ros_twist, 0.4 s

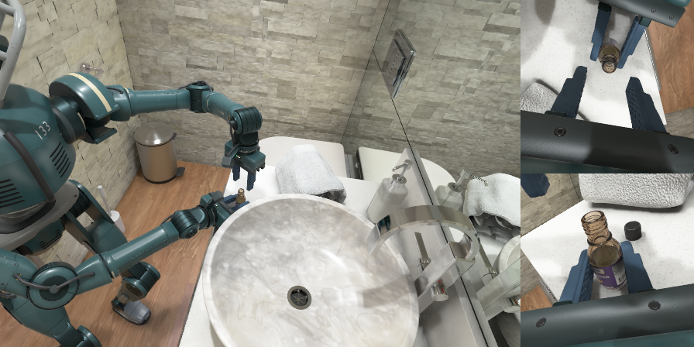R 450 356 891, 29 92 -25, 95 -30 -1, 31. L 451 357 978, 2 0 -100, -97 23 -2, 45. Camera 749 -205 1608, -29 67 -68, 87 48 9

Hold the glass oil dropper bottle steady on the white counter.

right_twist: {linear: {x: 0.000, y: 0.000, z: 0.000}, angular: {x: 0.00, y: 0.00, z: 0.00}}
right_gripper: {position: 0.000}
left_twist: {linear: {x: -0.006, y: -0.007, z: -0.073}, angular: {x: 0.00, y: 0.00, z: 0.00}}
left_gripper: {position: 0.045}
